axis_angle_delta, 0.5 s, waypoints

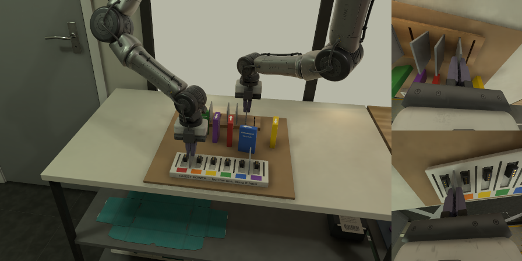R 210 -93 81, 0 0 -100, -42 91 0, 3. L -129 -75 84, 0 0 -100, -42 91 0, 3. Base. Camera 887 405 692, -69 -49 -54, -57 82 -1

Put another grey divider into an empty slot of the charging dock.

right position: 0.1 0.0 0.4; rotation: -0.98 0.05 -0.19 0.1; gripper: 2.0
left position: 5.0 2.0 8.9; rotation: -0.54 0.07 0.84 0.1; gripper: 0.0
base: 0.0 0.0 0.0
